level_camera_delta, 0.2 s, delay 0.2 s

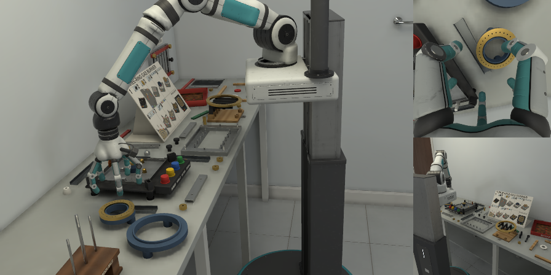R -327 622 1238, 0 100 0, -100 0 0, 117, tips 0 -67 147, 63 -20 147, 39 54 147, -39 54 147, -63 -21 147. Base. Camera 735, -3 37 93, 100 8 0

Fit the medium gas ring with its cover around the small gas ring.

R498532455499497500504t500499500i501500500m501502500r499502500l499500500 B500500500
